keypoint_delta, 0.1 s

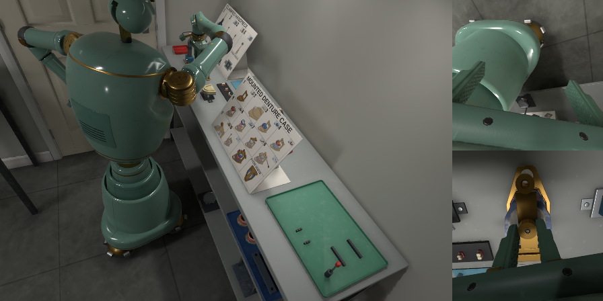R -66 786 1403, 1 100 0, -52 1 85, 24. L -601 1094 1151, 19 96 -19, 23 15 96, 110. Base. Camera 1744, 8 72 68, 99 -11 0

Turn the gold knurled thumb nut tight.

R500503500479501516522501482 L500500500 B500500500
